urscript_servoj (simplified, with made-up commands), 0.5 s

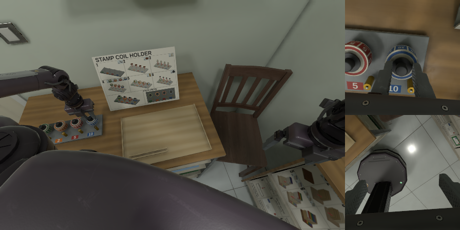R joints -36 128 37 131 -65 19 158, 372 -241 293, 0 0 -100, 0 -100 0, 110. L joints 74 89 -110 82 -54 4 -60, 321 583 65, 0 0 -100, 58 -82 0, 29. Torso joints 849. Base. Head 22 58. Camera 118 28 726, 49 20 -85, 38 -93 0
right: servoj([-0.6206, 2.2400, 0.6410, 2.2854, -1.1398, 0.3313, 2.7642])
right: rq_move(0)
left: servoj([1.2885, 1.5499, -1.9237, 1.4387, -0.9366, 0.0742, -1.0398])
left: rq_move(187)
set_torso([0.849])
set_base([0.000, 0.000, 0.0000])
set_head([0.3855, 1.0116])

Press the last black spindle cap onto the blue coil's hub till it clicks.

right: servoj([-0.6202, 2.2395, 0.6409, 2.2865, -1.1401, 0.3309, 2.7645])
left: servoj([1.2978, 1.5659, -1.9110, 1.4510, -0.9592, 0.0686, -1.0469])
